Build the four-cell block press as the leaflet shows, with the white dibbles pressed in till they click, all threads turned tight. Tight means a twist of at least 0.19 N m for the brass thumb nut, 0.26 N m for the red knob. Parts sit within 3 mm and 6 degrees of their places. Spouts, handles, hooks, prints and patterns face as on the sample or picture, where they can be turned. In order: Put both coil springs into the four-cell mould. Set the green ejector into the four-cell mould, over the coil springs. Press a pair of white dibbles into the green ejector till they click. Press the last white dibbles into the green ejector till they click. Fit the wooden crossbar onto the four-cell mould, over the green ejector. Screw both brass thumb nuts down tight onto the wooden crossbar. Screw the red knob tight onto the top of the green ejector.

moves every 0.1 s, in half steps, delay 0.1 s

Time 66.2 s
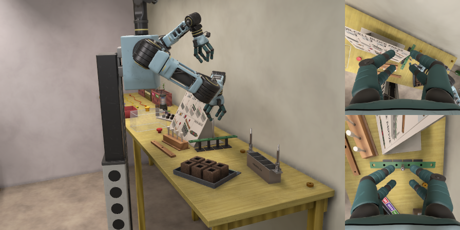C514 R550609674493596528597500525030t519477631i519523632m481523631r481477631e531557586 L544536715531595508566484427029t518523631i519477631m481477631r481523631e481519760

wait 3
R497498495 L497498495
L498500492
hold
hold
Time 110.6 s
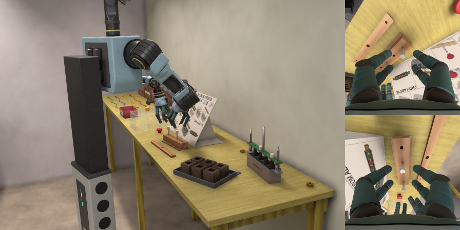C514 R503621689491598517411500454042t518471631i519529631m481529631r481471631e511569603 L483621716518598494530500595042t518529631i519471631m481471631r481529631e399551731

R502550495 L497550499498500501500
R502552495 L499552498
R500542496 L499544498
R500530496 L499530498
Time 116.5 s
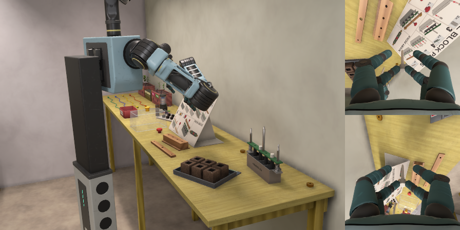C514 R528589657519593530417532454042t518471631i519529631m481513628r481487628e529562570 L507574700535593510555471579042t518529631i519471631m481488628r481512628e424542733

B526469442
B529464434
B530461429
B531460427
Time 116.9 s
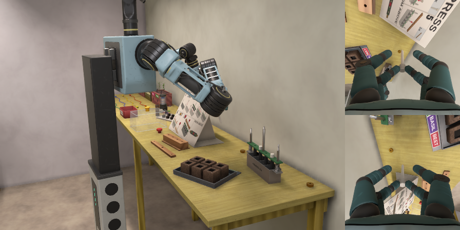C514 R554590632524594526410531470042t518471631i519529631m481513628r481487628e537562548 L541574678535594504568471567042t518529631i519471631m481488628r481512628e461542726

B530461429
B528464433
B525468441
B521474451
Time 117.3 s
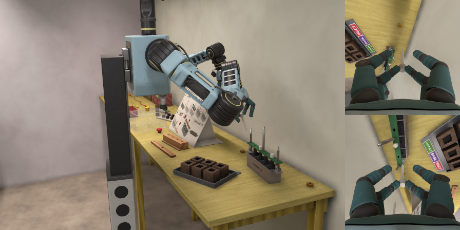C514 R577590593529594520405531492042t518471631i519529631m481513628r481487628e540562513 L574574641535594496582471550042t518529631i519471631m481488628r481512628e512542705

L493498504499500498500 B516481464
B510488477
hold
hold
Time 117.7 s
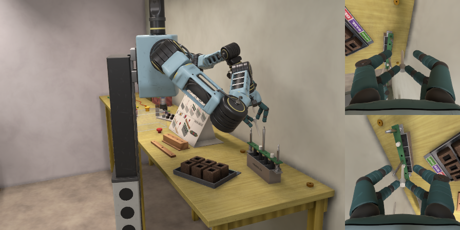C514 R582590580530593518405531499042t518471631i519529631m481513628r481487628e540562503 L583574627535593493585471543042t518529631i519471631m481488628r481512628e526542697

L496498506
hold
hold
hold
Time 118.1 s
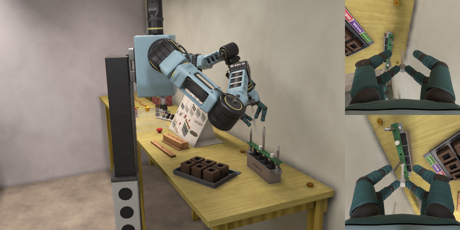C514 R581589582531594518405531499042t518471631i519529631m481513628r481487628e540562503 L582574629535593493585471544042t518529631i519471631m481488628r481512628e526542696

hold
hold
hold
hold
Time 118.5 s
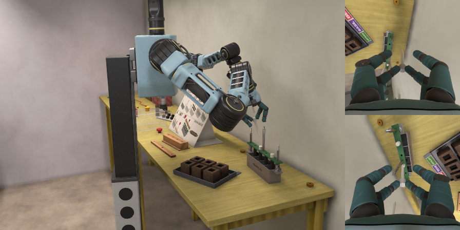C514 R582589581531593518405531499042t518471631i519529631m481513628r481487628e540562503 L583574629535593493585471544042t518529631i519471631m481488628r481512628e526542696

hold
hold
R499496498 L498500496
R506476499500496504500 L502504490498504505500
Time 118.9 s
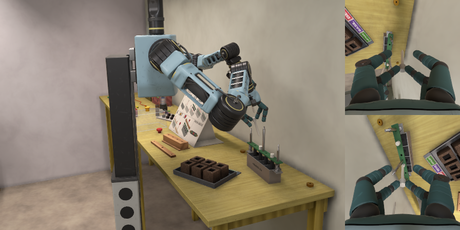C514 R581589581531594518405531499042t518471631i519529631m481513628r481487628e540562503 L583574629535593493585471544042t518529631i519471631m481488628r481512628e526542696

R515454499498494510500 L506512481497510513500
R531432500496488520500 L514522466496518522500
R541426502496482524500e555450533 L520532456495522530500
R547450501498478528500e550444528 L520540452493524530500
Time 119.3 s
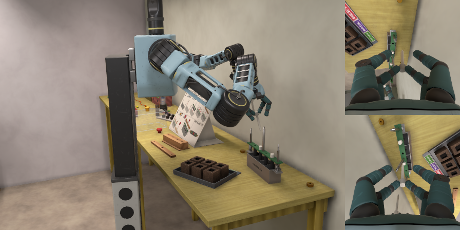C514 R585582581523596518403524494042t518471631i519529631m481513628r481487628e544559505 L584577625526596489590479538042t518529631i519471631m481488628r481512628e529543694

R549484500499478530500e539456528 L519542453492524529500
R547524499498480528500 L512536462493520521500
R540548500499482525500 L506528472494514514500
R530550501500488518500 L504518485496508509500
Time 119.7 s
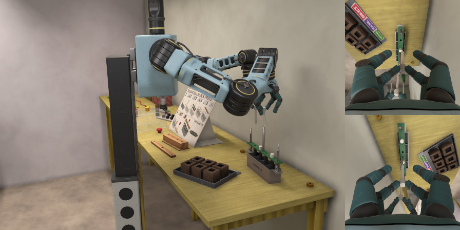C514 R593580581503598518402507481042t518471631i519529631m481513628r481487628e551551510 L588584617508598483596497526042t518529631i519471631m481488628r481512628e535545685

R516538501501492511500 L500512491
R507520501 L500506496
hold
hold
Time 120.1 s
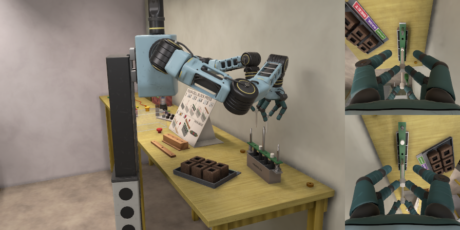C514 R597586581495598519403500477042t518471631i519529631m481513628r481487628e552551514 L588586616505598481597500524042t518529631i519471631m481488628r481512628e536545683

hold
L497498499500502500500
hold
hold
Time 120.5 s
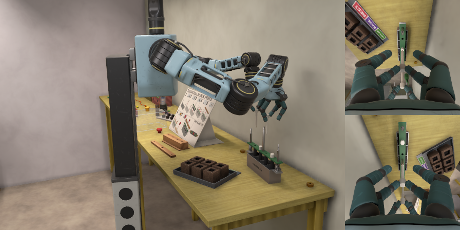C514 R597586581496598519403500477042t518471631i519529631m481513628r481487628e552551514 L588586615504598481597500523042t518529631i519471631m481488628r481512628e536545682

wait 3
R496498500 L496500502
R496498502
hold
hold
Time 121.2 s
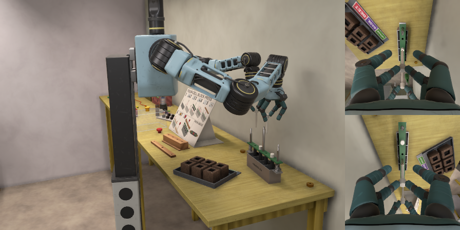C514 R597586581496598519403500477042t518471631i519529631m481513628r481487628e552552514 L588586616504598481597500523042t518529631i519471631m481488628r481512628e536546683

hold
R497516499 L498514501502500499500
R496534497 L497532504
R496554497 L497554504503500501500
R496564497 L497564504
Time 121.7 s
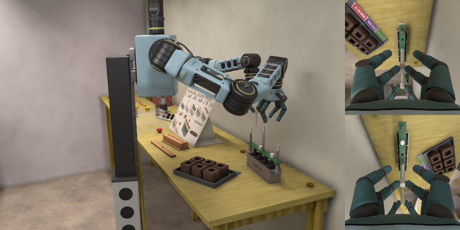C514 R597589581496598519403500477042t518471631i519529631m481513628r481487628e551552514 L588588616505598482597500523042t518529631i519471631m481488628r481512628e535546682

R497562499 L498564501
R497554499501500497500 L497556499
R497540499 L497540499
R497526499 L497526499
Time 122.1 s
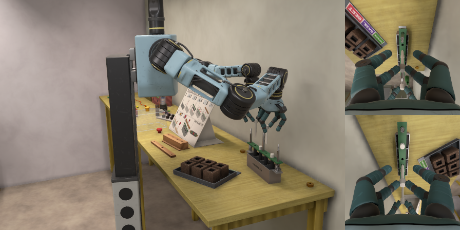C514 R597599581496598519403500477042t518471631i519529631m481513628r481487628e549556513 L588599616504598483597500523042t518529631i519471631m481488628r481512628e534550682

R497512499 L496514500
hold
L498500501
hold
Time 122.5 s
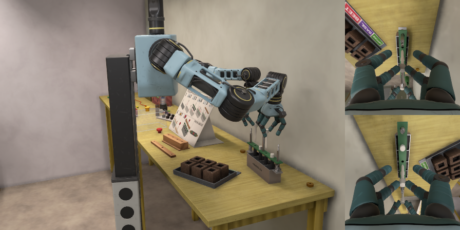C514 R597603581496598519403501477042t518471631i519529631m481513628r481487628e548557513 L588603616504598483597500523042t518529631i519471631m481488628r481512628e533551682

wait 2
R497516499 L497516499502500499500
R499534498 L499534498
R499550498 L499550498
R499556498 L497556499
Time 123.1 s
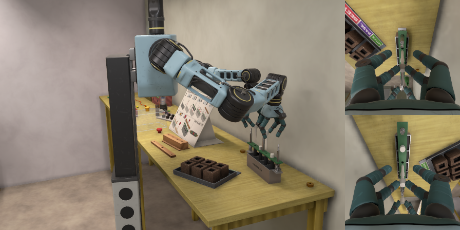C514 R597605581496598519403501477042t518471631i519529631m481513628r481487628e548557513 L588605616504599483597500523042t518529631i519471631m481488628r481512628e533552681

R497558499500500500500 L498558501
R497558499 L498558501
R496558500 L496558502
R496556500 L496556502
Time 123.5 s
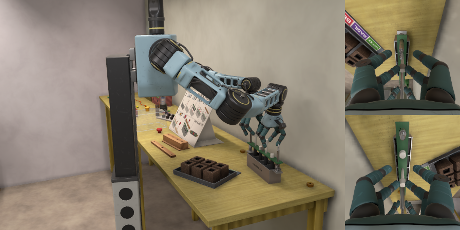C514 R597615581496598519403501477042t518471631i519529631m481513628r481487628e546560514 L589615616504599483597500523042t518529631i519471631m481488628r481512628e532555679

R497550499 L497550499
R499546498 L498550501
R502540499 L504540498
R500534500 L502532499
